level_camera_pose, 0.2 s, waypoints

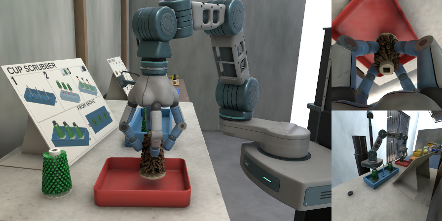R -24 225 613, 0 100 0, 99 0 16, 46, tips 0 -32 156, 32 0 156, 0 33 157, -33 0 157. Base. Camera 329, 1 23 97, 100 -2 0
R494556403500600500599500516046t500500500i500500500m500500500r500500500 B500500500

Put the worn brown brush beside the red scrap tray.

R494564403501600500599499515031t500512495i480500491m500479491r521500491
